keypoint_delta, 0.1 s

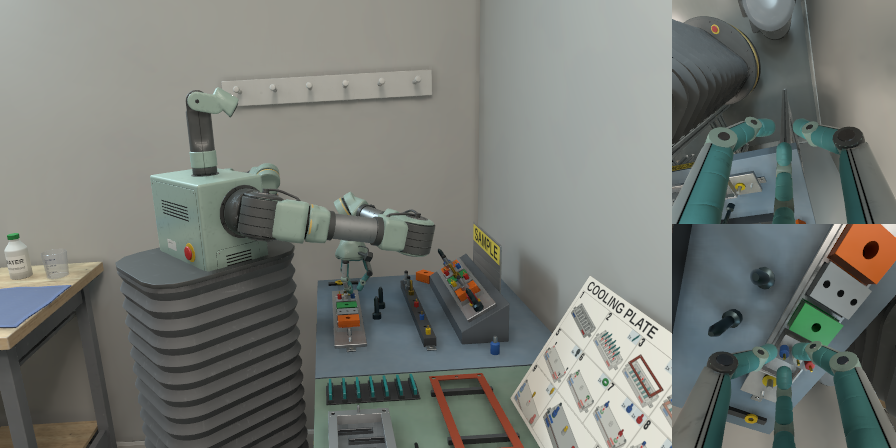R 19 575 1496, 0 100 0, -100 0 -1, 21, tips 0 -17 147, 16 9 147, -17 10 147. L -241 518 1771, 0 100 0, -31 0 95, 23, tips 0 20 147, 17 -10 147, -17 -10 146. Base. Camera 1502, -1 25 97, 100 6 0

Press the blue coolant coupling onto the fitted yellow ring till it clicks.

R530481458495500493505500505t500500500i499500500m501500500 L500500500498500505501500496t500500499i501500501m499499501 B500500500
